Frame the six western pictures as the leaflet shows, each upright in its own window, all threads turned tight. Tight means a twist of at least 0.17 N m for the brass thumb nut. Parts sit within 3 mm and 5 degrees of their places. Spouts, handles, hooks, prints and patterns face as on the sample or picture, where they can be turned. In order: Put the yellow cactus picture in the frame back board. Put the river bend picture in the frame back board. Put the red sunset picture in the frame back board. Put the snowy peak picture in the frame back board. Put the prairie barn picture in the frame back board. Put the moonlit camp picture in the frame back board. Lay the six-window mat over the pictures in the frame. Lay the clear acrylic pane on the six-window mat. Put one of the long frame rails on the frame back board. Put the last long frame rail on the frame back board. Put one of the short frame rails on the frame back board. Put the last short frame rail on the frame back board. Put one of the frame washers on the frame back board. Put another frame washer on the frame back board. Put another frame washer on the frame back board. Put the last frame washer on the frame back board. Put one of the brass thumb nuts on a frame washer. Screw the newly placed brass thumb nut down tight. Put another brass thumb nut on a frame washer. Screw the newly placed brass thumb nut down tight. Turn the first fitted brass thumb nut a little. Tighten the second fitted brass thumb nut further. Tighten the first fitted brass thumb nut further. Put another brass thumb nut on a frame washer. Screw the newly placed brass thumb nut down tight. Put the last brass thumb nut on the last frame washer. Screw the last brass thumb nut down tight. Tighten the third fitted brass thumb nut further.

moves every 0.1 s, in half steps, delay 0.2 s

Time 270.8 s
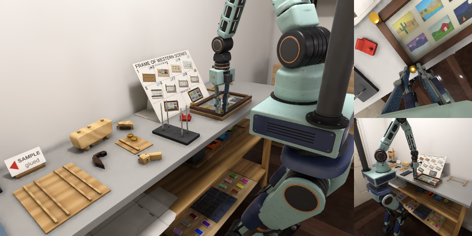C524 R547602500501600499592500539025e570453470

R500500500502542500500
R500500500502540500500
R500500500500540500500
R500500500500546500500e495500497
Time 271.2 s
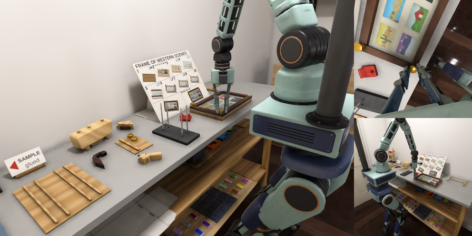C524 R547602500501600499600499491024e566453468

R500500500500574500500
R498500498500604500500
R498500498500616500500
R498500500500618500500
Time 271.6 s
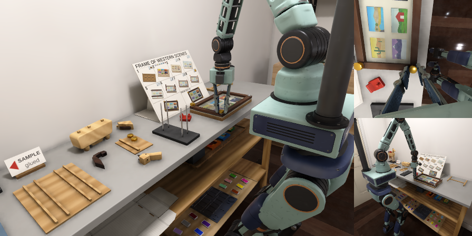C524 R547602500501600500588499452024e563453466

R500500502500620500500
R500500502500614500500
R500500500502582500500
R500500500502548500500
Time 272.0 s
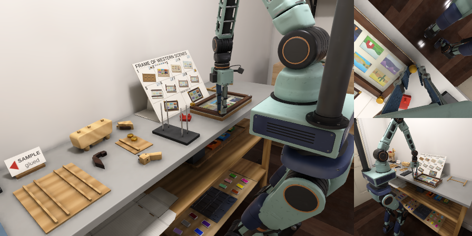C524 R547602500501600499520499402024e556454462

R500500500500534500500
R500500500500532500500
R500500500500532500500
R500500500500528500500
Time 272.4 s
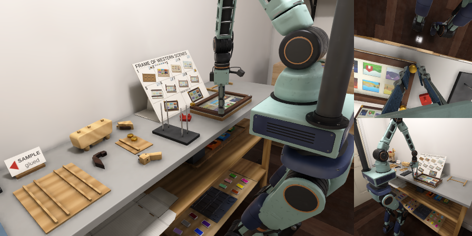C524 R547602500501600499474499403024e552454460

R500500500500518500500
hold
hold
R500500500500462500510
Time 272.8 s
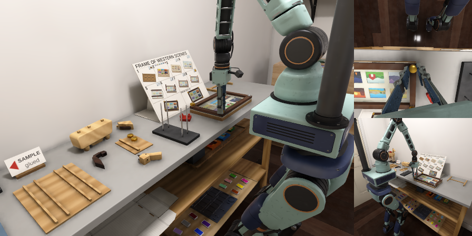C524 R547602500501600499456499410024e550455459

R500500500500422500509
R502500500500398500500
R500500500500388500500
R500500500500384500500
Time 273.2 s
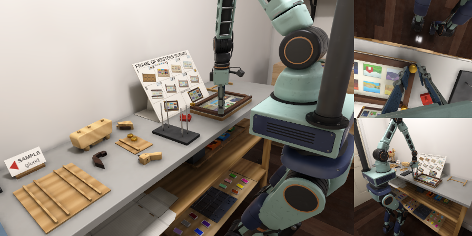C524 R547602500501600499483499401031e553454460

R500500500500382500500e539496523
R500500500500384500500
R500498502500382500500
R500498500498384500500
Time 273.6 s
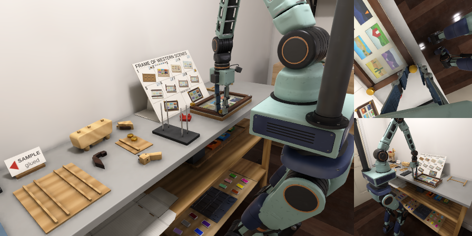C524 R547602500501600500573499432033e562453465

R500500500498384500500
R500502500500384500500
R500500500500384500500
R500500500500386500500
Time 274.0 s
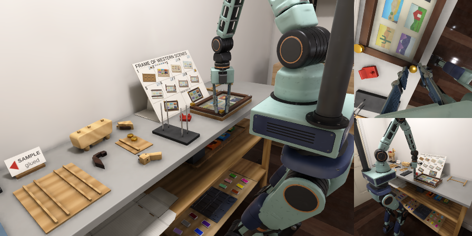C524 R547602500500600499599500515033e569453469

R500500500500384500500
R500500500500382500500
R502500500500384500500
R502500500500382500500e541510523
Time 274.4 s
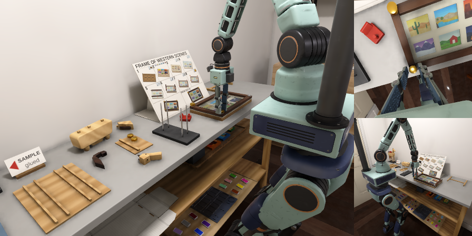C524 R547602500500600500551500586033e576454473

R500500500500384498500
R500500500500382498500
R498500500500380500500
R500500500498382500500
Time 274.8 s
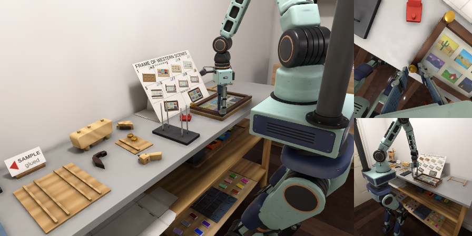C524 R547602500501600500477500597033e582455476

R502502500498382500500
R500502500500382500500
R500500500500384500500e543522522
R500500500500394500500
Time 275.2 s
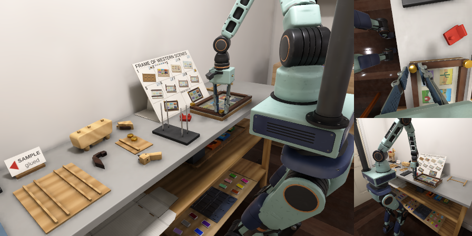C524 R547602500501600499405501532033e592459482

R500500502500412500500
R500500498500448500500
R500500498500482500500
R500500500
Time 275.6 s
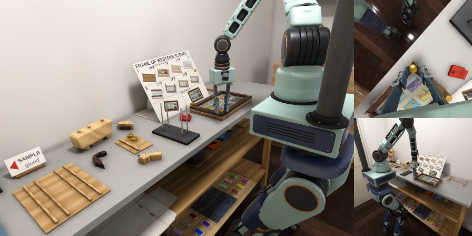C524 R547602500501600500406501465033e598463485

hold
R500500500500506500467
R500500500500538500500
R500500500500574500500
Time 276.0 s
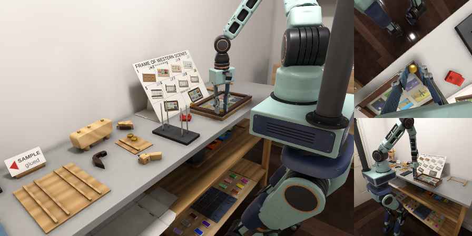C524 R547602500501600500409501458033e599463486

R500500500500600502500
R500500500500614502500
R500500500500500500500
hold
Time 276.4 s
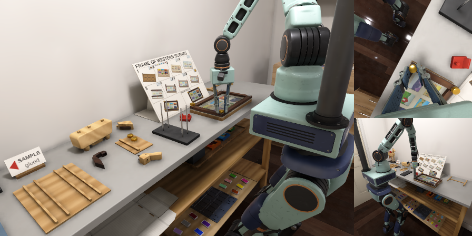C524 R547602500500600500400500506024e594460483

hold
hold
hold
R500500500500498500510
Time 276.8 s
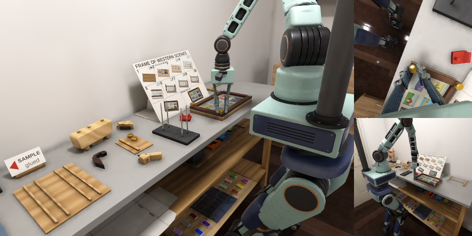C524 R547602500500600500400500506023e594460483

hold
hold
hold
hold
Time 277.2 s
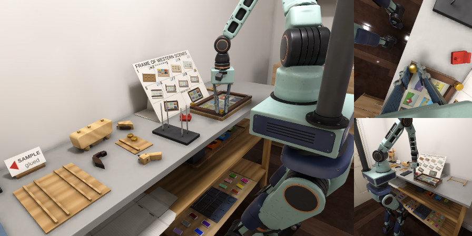C524 R547602500500600500400500506029e594460483

R500492500
R500480500
R496474503500510500500
R493474507500522500503
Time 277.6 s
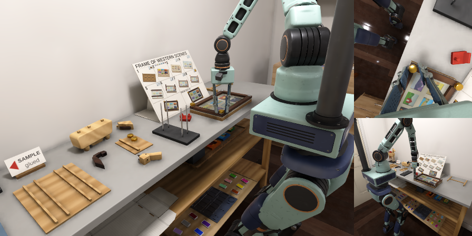C524 R547602500500600500400500505034e594460483

R486478513500536500500
R481488518500548500500
R474496521500562500500
R468496526500574500500
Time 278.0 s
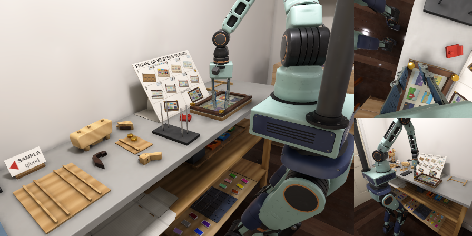C524 R545596501500600500402500521037e594457479

R467496529500582500500
R465494531500588500500
R463496531500592500500
R463496531500594500500e462508503
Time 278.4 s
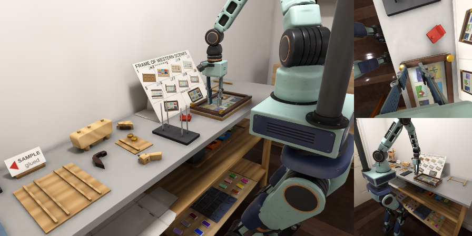C524 R539595507501600500427501568037e587457479

R463498531500592500500e464508505
R464498533502592500500e458510502
R463500531502592500500
R463502531502594502500
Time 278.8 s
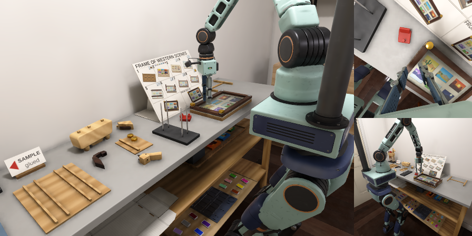C524 R531594514501600499488501599037e578459480

R465504531500590502500
R467506529500582500500
R470506526500574500500
R474506521502562500500
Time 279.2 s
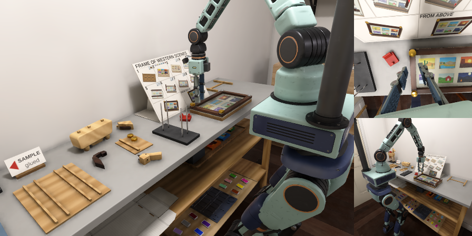C524 R522595522500600499562500579037e566463481

R479506518502552500500
R482504514500542500500
R490504510500530502500
R493502507502518502500
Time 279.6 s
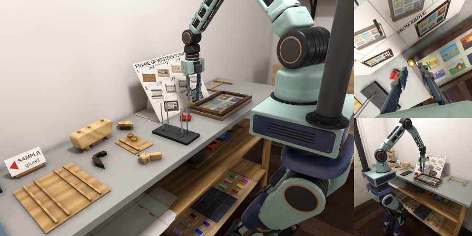C524 R517596526501600499588499547037e560465481

R496500503502510500500
R498500500
hold
hold
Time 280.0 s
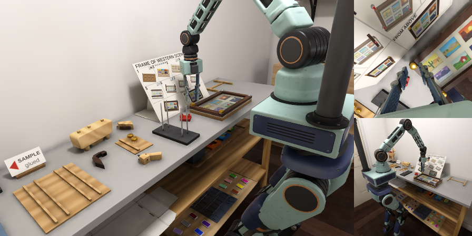C524 R516597528501600500595499532037e558466481

R500502500
R500512500
R502522500
R502526502
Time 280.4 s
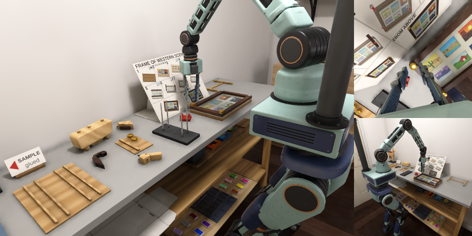C524 R516597528501600500595499532037e558466481

R500522502500496500463
R498512500500472500500
R500506500500446500500
R502500500498420500500
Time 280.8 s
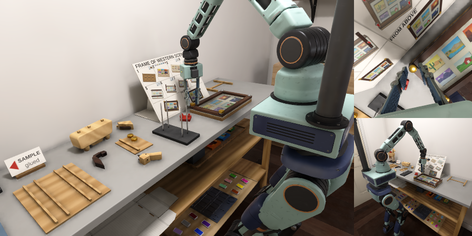C524 R516602528501600500593499536035e557469483

R500500500498402500500e537508525
R500500500500396500500
R500500500500394502500
R500500500500392500500
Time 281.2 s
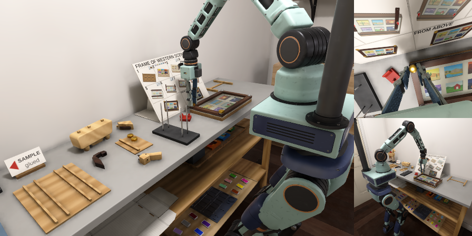C524 R516602528501600499555500584024e562470487

R500500500500390500500
R500500500500392500500
R500500500498398500500
R500500500498412500500
